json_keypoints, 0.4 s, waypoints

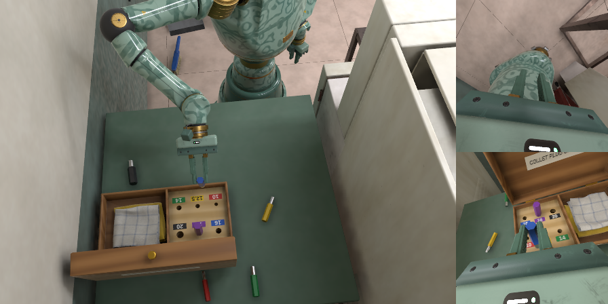R 323 -634 1015, 59 -56 -59, -70 -72 -1, 21. L 39 256 566, 0 0 -100, 99 -16 -1, 24. Base. Camera 751 -957 2086, -35 36 -87, 74 67 -2
{"right": {"points": [252.5, -566.8, 1086.0, 337.0, -618.9, 1015.6, 308.6, -648.2, 1015.0]}, "left": {"points": [39.1, 255.0, 686.3, 60.2, 252.1, 566.2, 16.9, 259.0, 566.4]}, "base": [0.0, 0.0, 0.000]}

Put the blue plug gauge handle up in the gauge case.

{"right": {"points": [309.7, -574.9, 1058.6, 398.3, -643.9, 1015.1, 384.6, -658.6, 1015.1]}, "left": {"points": [38.9, 255.2, 686.1, 60.2, 252.2, 566.0, 16.9, 259.1, 566.2]}, "base": [0.0, 0.1, 0.000]}
